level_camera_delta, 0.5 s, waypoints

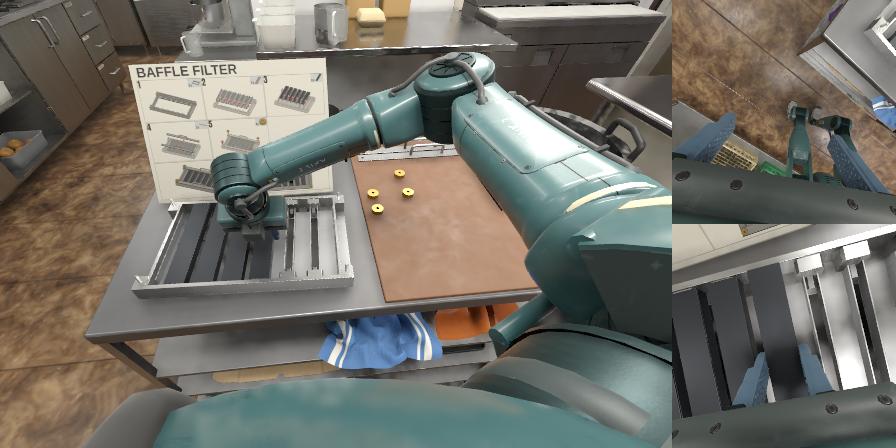R -145 453 409, -3 93 36, 100 0 6, 35. L -394 251 47, -1 100 0, 87 1 50, 110. Base. Head -30 46. Camera 490, 0 72 69, 100 0 0

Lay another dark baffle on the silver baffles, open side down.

R500505500498500500465 L500500500 B500500500
